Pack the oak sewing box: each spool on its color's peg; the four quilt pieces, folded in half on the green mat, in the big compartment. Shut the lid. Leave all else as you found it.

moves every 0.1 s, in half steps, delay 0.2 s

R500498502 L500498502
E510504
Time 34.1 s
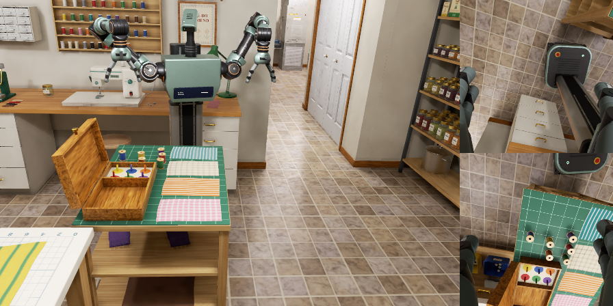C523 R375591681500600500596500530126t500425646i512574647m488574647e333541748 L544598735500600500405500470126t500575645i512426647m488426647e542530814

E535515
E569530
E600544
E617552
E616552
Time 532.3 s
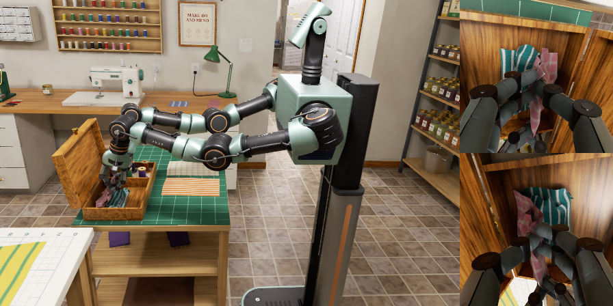C523 R398653554475596486597525499000t500495647i512507648m488507647e489608585 L400653531473596508404474487000t500504646i512493648m488494647e494608511

R526522502505500490500 L526522502499500490500
R526520504503500490500 L524522501498500492500
R526522504501500490500 L524522501498500492500
R524522503502500492500 L526522502499500490500
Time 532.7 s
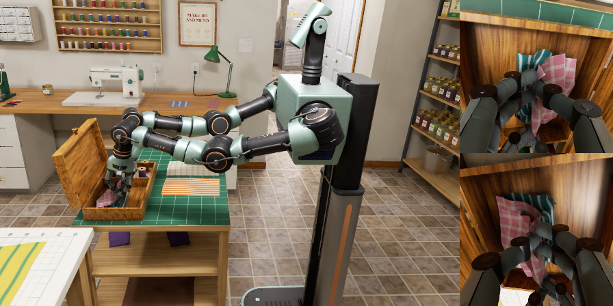C523 R403658554481598489598519499000t500495647i512507648m488507647e490610584 L405658531480598507403481487000t500504646i512493648m488494647e495610512

R524524503502500492500 L524522501499500490500
R522524501503500490500 L522522501498498492500
R522524501503500490500 L522524501498498492500
R520522503502500492500 L522524501498500492500
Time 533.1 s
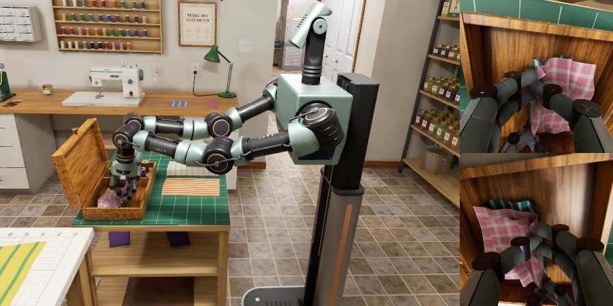C523 R408663554488599490599512499000t500495647i512507648m488507647e491612584 L410663531487599506402488487000t500504646i512493648m488494647e496612512

R520524503502500494500 L520522501498500492500
R518518501502500494500 L518520501498500494500
R514512501 L514512501500500496500
R508504500500500498500 L510506501500500496500
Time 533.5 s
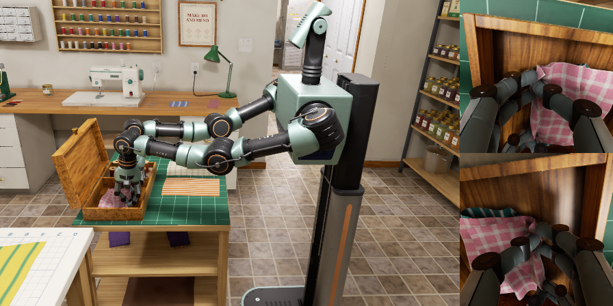C523 R411669555493599492600506499000t500495647i512507648m488507647e492613584 L413669531493600505401493487000t500504646i512493648m488494647e496613512

R506502500 L506502498
hold
hold
hold
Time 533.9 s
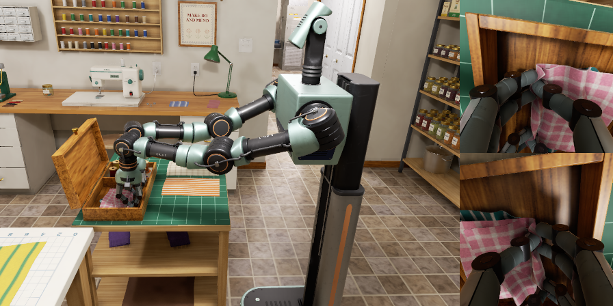C523 R412671554495600492600505499000t500495647i512507648m488507647e491612584 L414671531495600505401496487000t500504646i512493648m488494647e496612512

hold
R506496502
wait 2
R506498500
hold
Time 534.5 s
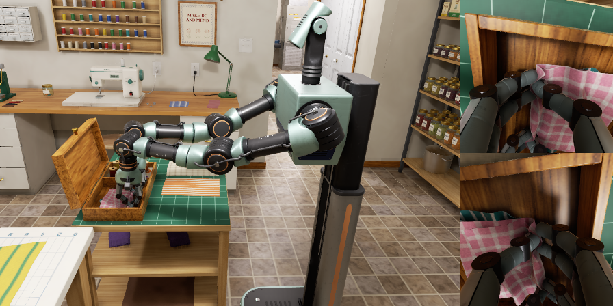C523 R412670555495600492600505499000t500495647i512507648m488507647e492613584 L414671531495600505401496487000t500504646i512493648m488494647e496612512

hold
Ri500487494
Rt500512493i500490495m500491495 Lt500489494i500510495m500509496
Rt500501497i500499497m500499498 Lt500500497i500501497m500500498
Rt500490499i500506499m500507500 Lt500510499i500493498m500492499
Rt500488499i500508499m500510500 Lt500513500i500491499m500490500
Rt500488500i500509500m500510500 Lt500512501i500490501m500490501
